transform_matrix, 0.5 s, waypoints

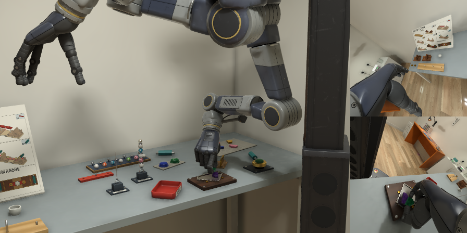R 231 -237 24, 0 -1 -100, 2 100 -1, 12, tips 17 28 106, 18 65 108, 6 45 64, -10 42 57, -22 41 52. L 423 396 440, 0 0 -100, -100 0 0, 96, tips 15 12 123, 21 -106 124, 4 -106 125, -13 -107 122, -28 -104 102. Base. Camera -77 1244 586, 27 -93 -24, -96 -27 -3
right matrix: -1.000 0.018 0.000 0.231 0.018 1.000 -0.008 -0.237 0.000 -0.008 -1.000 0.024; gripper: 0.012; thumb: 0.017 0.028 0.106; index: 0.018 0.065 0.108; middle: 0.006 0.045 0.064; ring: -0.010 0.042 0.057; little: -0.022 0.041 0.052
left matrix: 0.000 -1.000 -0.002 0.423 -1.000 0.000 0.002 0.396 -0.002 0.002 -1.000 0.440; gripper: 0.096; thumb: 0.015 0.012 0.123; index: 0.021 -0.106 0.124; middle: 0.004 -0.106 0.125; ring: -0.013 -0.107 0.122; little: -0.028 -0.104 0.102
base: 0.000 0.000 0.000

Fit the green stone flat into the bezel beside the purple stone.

right matrix: -1.000 0.008 -0.001 0.229 0.009 0.994 -0.107 -0.238 0.000 -0.107 -0.994 0.019; gripper: 0.000; thumb: 0.017 0.031 0.105; index: 0.018 0.060 0.106; ring: -0.010 0.041 0.058
left matrix: 0.000 -1.000 -0.002 0.423 -1.000 0.000 0.001 0.396 -0.001 0.002 -1.000 0.440
